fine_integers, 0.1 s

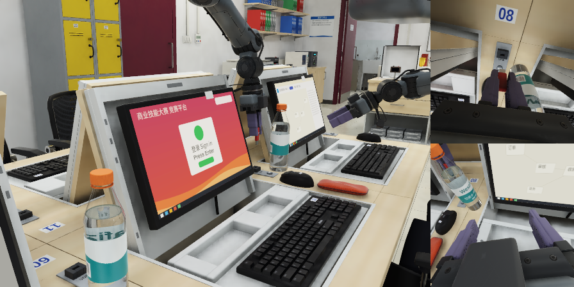R 302 -176 158, 65 54 -53, 64 -77 -1, 94. L 396 114 138, -13 -4 -99, 32 -95 0, 17. Base. Camera -476 987 406, 75 -61 -24, -63 -78 1
30208,-17573,15821,-23495,-8378,-12933,9390,39581,11356,13838,30730,5136,-2094,1696,0,0,0

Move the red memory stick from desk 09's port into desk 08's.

30210,-17578,15826,-23486,-8379,-12937,9390,39558,11499,9939,30709,5135,-1988,45,-21,-9,1
